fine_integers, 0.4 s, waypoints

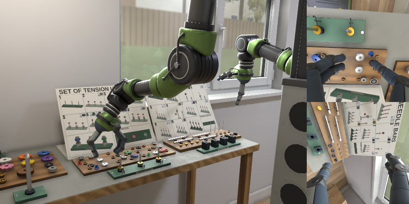R 457 -266 256, 69 -8 -72, 72 4 69, 126, tips 0 -75 146, 12 74 147, -12 74 147. L 447 343 58, -1 3 -100, 0 100 3, 59, tips 0 41 140, 12 -35 136, -12 -37 139. Base. Camera -420 669 423, 84 -50 -19, -51 -86 2
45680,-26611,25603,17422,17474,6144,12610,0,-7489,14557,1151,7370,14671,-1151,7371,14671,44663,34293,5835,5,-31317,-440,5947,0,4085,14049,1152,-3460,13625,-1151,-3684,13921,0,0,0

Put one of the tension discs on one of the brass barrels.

45664,-26644,25597,17422,17467,6154,12610,0,-7483,14560,1151,7360,14675,-1152,7360,14675,45174,35098,3375,-584,-31380,-620,3024,0,2260,12978,1151,-2358,13104,-1152,-2432,13132,17,-12,-1
